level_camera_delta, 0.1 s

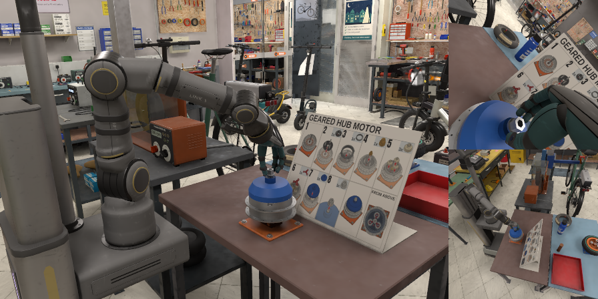R 109 353 953, -1 100 0, 74 1 67, 27, tips 13 20 105, 18 59 106, 4 59 105. Base. Camera 520, -1 29 96, 100 4 0

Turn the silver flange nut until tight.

R501499500501461499501t500500500i500500500m500501500 B500500500
